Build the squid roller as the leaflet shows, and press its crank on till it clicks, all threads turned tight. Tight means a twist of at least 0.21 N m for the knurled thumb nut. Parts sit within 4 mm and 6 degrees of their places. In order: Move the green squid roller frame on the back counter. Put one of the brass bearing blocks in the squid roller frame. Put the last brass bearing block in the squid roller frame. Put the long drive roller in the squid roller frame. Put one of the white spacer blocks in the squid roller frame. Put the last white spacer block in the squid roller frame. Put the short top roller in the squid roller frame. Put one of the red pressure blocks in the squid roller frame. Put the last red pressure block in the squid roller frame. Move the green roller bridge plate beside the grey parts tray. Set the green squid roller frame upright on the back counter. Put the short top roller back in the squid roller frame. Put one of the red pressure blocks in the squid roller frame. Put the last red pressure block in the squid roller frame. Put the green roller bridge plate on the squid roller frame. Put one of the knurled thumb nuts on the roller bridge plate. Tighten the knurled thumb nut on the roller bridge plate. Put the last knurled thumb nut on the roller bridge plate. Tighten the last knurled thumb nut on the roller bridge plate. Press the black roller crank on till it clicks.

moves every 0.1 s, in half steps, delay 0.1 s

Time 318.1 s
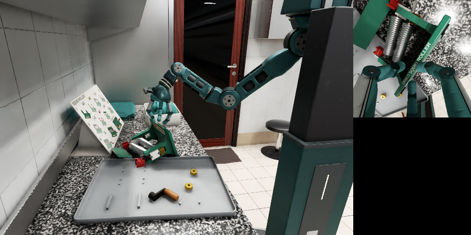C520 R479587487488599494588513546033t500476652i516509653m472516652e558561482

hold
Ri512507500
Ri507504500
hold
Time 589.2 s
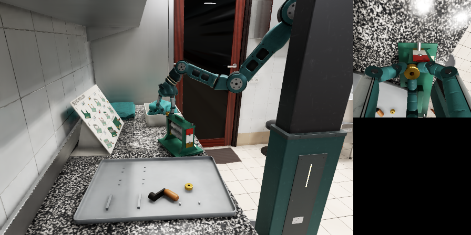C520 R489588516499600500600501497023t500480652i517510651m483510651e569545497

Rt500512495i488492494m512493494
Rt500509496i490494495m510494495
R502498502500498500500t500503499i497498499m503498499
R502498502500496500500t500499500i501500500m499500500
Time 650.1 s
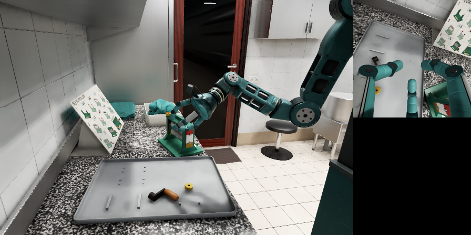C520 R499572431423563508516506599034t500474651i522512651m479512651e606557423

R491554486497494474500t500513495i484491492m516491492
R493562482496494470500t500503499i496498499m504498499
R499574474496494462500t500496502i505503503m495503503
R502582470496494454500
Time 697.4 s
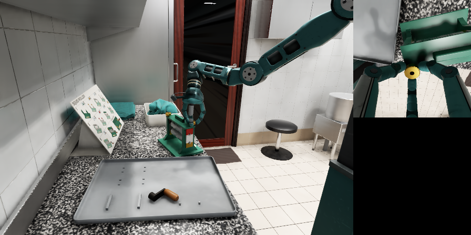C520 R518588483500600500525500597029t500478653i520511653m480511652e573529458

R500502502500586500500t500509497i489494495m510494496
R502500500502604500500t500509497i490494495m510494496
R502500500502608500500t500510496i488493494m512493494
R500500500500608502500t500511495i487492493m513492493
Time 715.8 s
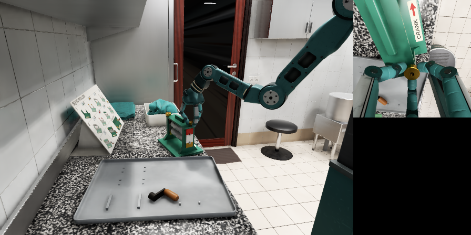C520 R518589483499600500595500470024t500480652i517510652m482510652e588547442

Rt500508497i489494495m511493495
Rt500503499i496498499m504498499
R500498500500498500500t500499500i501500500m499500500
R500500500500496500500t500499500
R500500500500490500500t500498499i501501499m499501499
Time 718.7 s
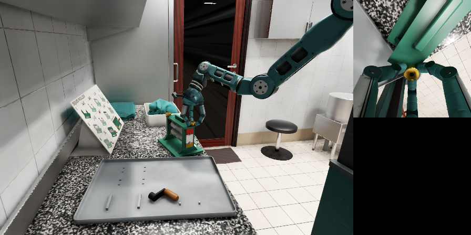C520 R518589484501600500583500555023t500480651i516509651m482510651e582540452

R500498498502608500500
R500498498502600502500
R498498498500564502500t500519490
R498498500500524502500
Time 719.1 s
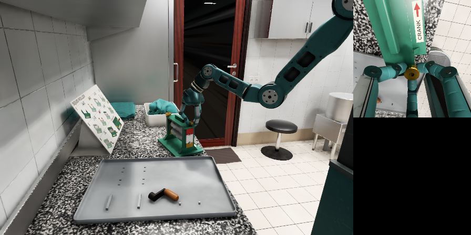C520 R518589484500600500597500475023t500480651i516509651m482510651e587547443

hold
hold
Rt500490500i511506499m489506499
Rt500485500i509505498m491505498
Rt500481499i509505497m491505497
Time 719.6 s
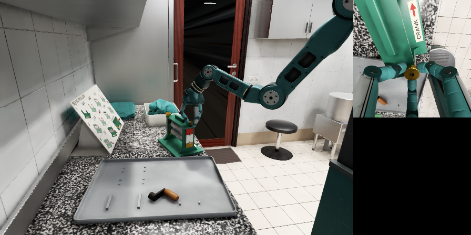C520 R518589484499600500596501470024t500479651i517510650m482511651e588547442

Rt500493501i510506500m491505500
Rt500503501i504502502m498501502
Rt500507502i501500504m501500503
Rt500505501i498499503
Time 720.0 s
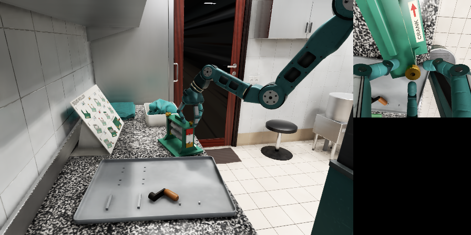C520 R517589484499600500595501470050t500466651i528516649m471517650e587547442

Ri497498502m503498502
Ri498499501m502499501
hold
hold
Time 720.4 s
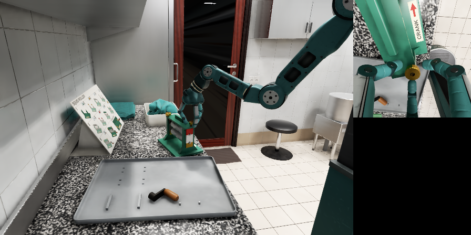C520 R517589484499600500595501470042t500471652i526515652m474515653e587547442

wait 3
R502500498
hold
R500500498500500498500
hold
hold
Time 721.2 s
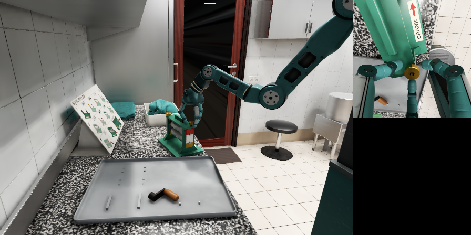C520 R518589483500600500595500470042t500471652i525515653m475515652e587547442

R502500500500456500500
R502500500500410500500
R500500502500392500500
R498500502498390500500
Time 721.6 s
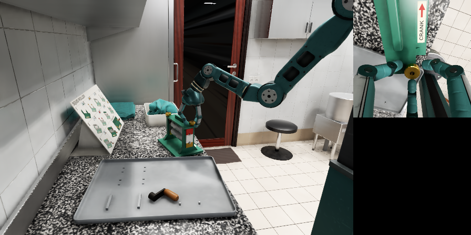C520 R518589483501600500600499502042t500471652i525515653m475515652e587546445

R498500502498390500500
R500500502500390502500
R496500500500390502500t500500501
R486500497498396502500
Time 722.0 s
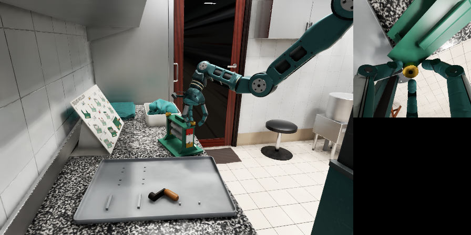C520 R519589484501600501567499574042t500471652i526515653m475515652e580538454

R477500489498432502500t500502501i499499500
R488502493500474498500t500501500
Ri502501500
Rt500500499i505503501
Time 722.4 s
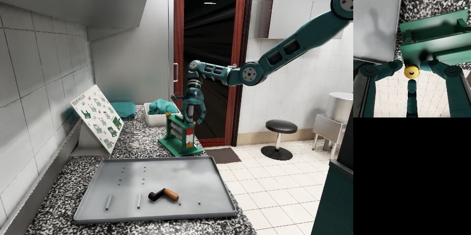C520 R517588483499600500523500597040t500471653i523513652m475515652e573529458

Ri507504502
R502504506i507504502
R500504504i507504502
R502504506
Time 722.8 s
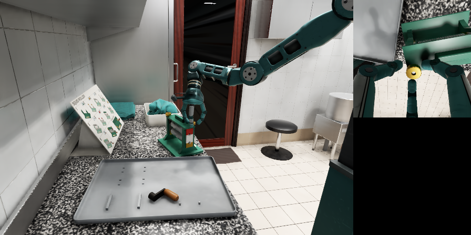C520 R518588483499600500522500597042t500471652i525515653m475515652e573529458

R500504504
Ri505503501
hold
Rt500503500i497498499m502499500
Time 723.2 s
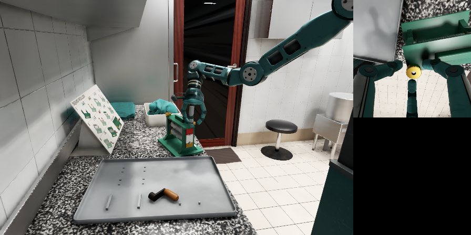C520 R518588483500600500523500597042t500471652i526515653m475515652e573529458

Rt500508500i492495499m507496500
R500506504t500512500i489494500m510494500
Rt500503499i495497499m505497499
Rt500514493i482490490m518489490
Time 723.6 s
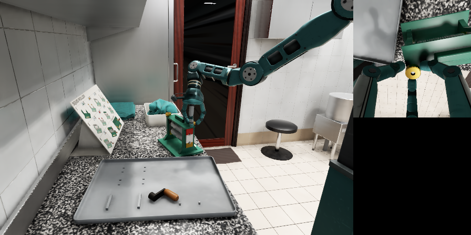C520 R518589483500600500523500597033t500476652i522513652m478513653e573529458

Rt500525485i469482478m531482477
R502500500500506500500t500532480i462478468m538478468
R502498500500530500500t500532480i462478468m537478468
R502498502500556500500
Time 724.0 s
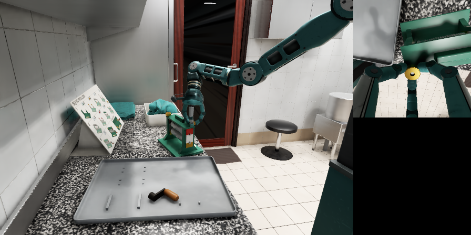C520 R518589483500600500524500597022t500481651i517510651m483510651e573529458

R502498502500568500500i462478468
R502498500500566500500
R502498500500544500500
R502498504
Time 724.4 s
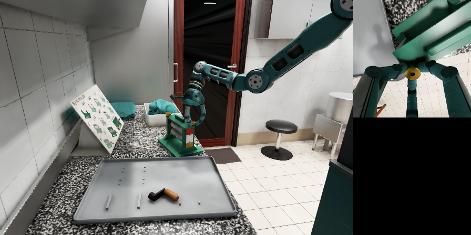C520 R518589483500600499562500578022t500483650i519511651m483510651e579537454

Rt500527482i460477467
R504498506
Rt500509494i475486484m523487485
Rt500483499i511506499m490506499
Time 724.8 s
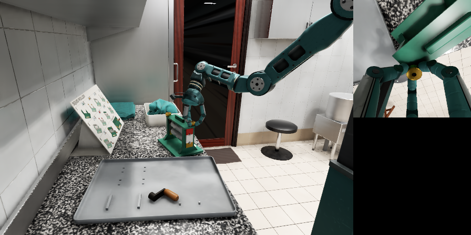C520 R517589482500600500567500574022t500484650i519511651m483510651e580538454

Rt500486497i509505498m491505498
Rt500486496i509505497m491505497
Rt500493501i509505500m489506500
Rt500498504i502501503m496503503
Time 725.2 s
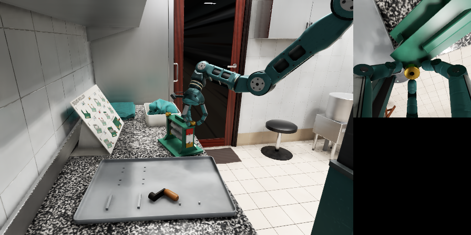C520 R518589483500600500568500573042t500470647i526515649m476514649e580538454

Rt500501505i499500503m499501503
Rm502499503
hold
Ri499499501
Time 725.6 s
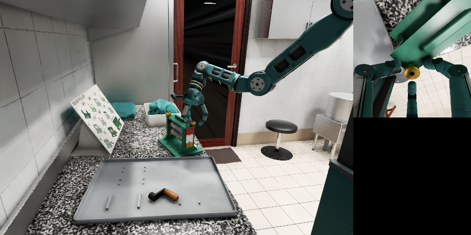C520 R518589483500600500569500573048t500468652i528516652m472516652e580538454

hold
hold
Ri499499500
R500498500
R498484500502498500500
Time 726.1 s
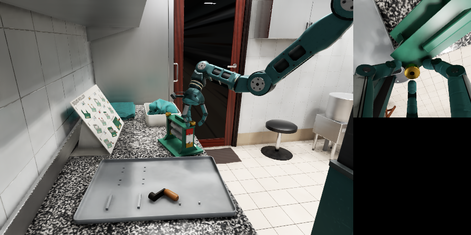C520 R518589483500600500569500573046t500469652i527516653m473516653e580538454

R494468500506494502500
R490464501512488503500
R486470499516482503500
R478478497522476505500
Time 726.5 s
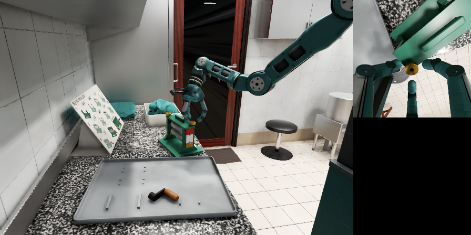C520 R517584484499600505565497576046t500469652i527515653m473516653e579537453

R472486495528468507500i501500500
R466492494534460508500
R461494490538456508500
R459492486538452506500
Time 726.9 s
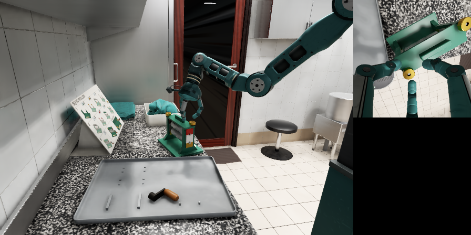C520 R510580483491597524546483587046t500469652i527516653m473516653e577538449

R457488482538450506500
R457486476538450506500
R456486472538450506500
R458484468536448504500
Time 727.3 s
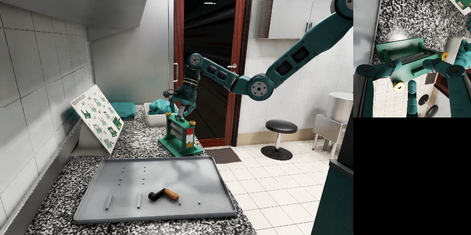C520 R501577480473586544515458590046t500469652i527516653m473516653e575540442

R458486464536448502500
R460492458536448502500
R462496454536448500500
R463502450536448498500
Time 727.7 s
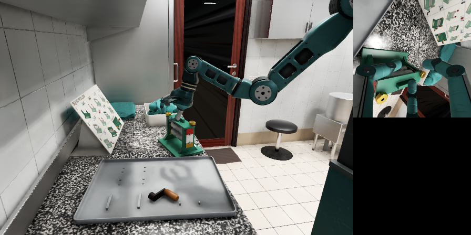C520 R491574473453571552483435574046t500469652i527516653m473516653e575542435

R467510446536448498500
R471518441536448496500
R475520439534446496500
R479524437534446494500
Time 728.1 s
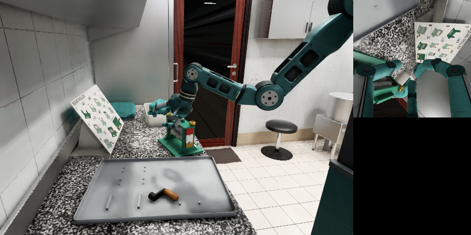C520 R483576461434559547458419542046t500469652i527516653m473516653e576544427

R483524437536448492500
R487526435536448492500
R490528432534446490500
R497528434534448490500
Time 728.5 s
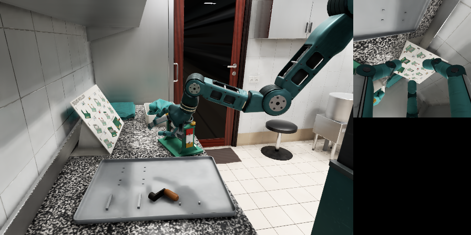C520 R478581447421552532445416500046t500469652i527516653m473516653e579547421

R501528438532452490500
R505526446530456490500
R506522454526462491500
R506518462520470493500
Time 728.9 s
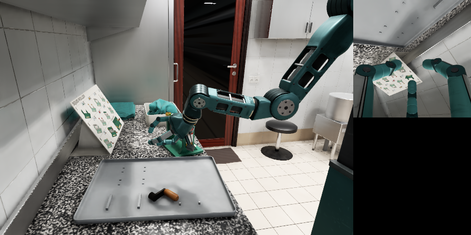C520 R478587433416553515446426460046t500469652i527516653m473516653e583549417

R506516470516478493500
R507514476514482495500
R505510482510484495500
hold
